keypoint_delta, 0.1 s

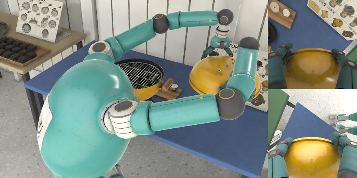R 406 706 939, -2 100 -3, -99 -2 -10, 111, tips 0 -65 145, 12 63 146, -12 64 147. L 400 707 1243, -1 100 2, 100 1 -6, 110, tips 0 64 146, 12 -61 147, -12 -67 146. Base. Camera 987, 0 57 82, 100 1 0

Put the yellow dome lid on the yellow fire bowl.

R497481511486499505516501507t500506501i500500500m500484502 L500482485495499493505501498t500498500i500499500m500506501 B500500500
